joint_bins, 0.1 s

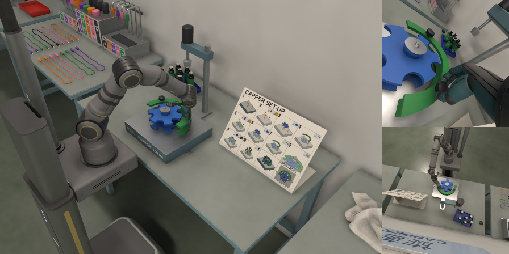R joints 45 29 30 107 35 34 -90, 500 -49 151, 0 0 -100, 73 68 0, 22, tips 13 22 104, 20 56 105, 5 57 105. Torso joints 586. Base. Camera -339 -947 1082, 54 56 -63, 73 -69 1

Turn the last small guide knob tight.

120 117 124 142 139 102 153 21 128 127 129 128 128 128 128 128 128 128 128 128 128
